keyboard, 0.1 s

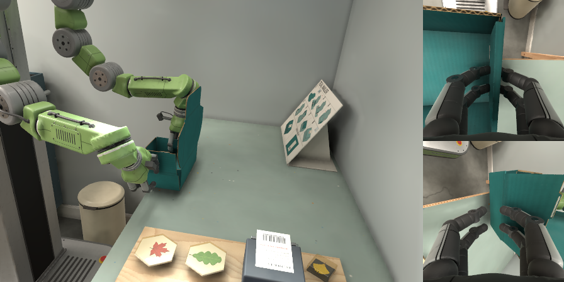R -151 470 773, 15 71 69, 10 -71 70, 22, tips 18 -19 146, 18 19 146, -18 18 146, -18 -19 146. L -98 527 1074, -11 99 7, 16 -5 99, 4, tips 18 9 144, 18 -11 143, -18 -11 141, -18 8 143. Base. Camera 1381, 3 41 91, 100 -7 0

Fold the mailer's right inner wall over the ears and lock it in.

R> d2 w9 z2 L> x4
